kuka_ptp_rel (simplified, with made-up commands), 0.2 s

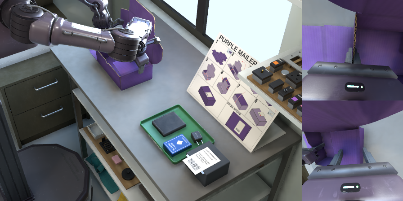R joints 74 37 -102 84 -48 -3 136, 531 -102 98, 14 32 -94, 1 -95 -33, 62. L joints 61 26 -94 72 -54 -27 126, 534 122 17, 23 -1 -97, -4 -100 0, 3. Torso joints 804. Base. Camera -206 -1352 1282, 39 60 -69, 84 -54 1

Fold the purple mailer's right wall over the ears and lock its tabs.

R: PTP_REL {A1 -0.10, A2 -0.12, A3 -0.01, A4 -0.15, A5 0.08, A6 -0.02, A7 -0.04}
R: GRIP(61.8)
L: GRIP(0.0)
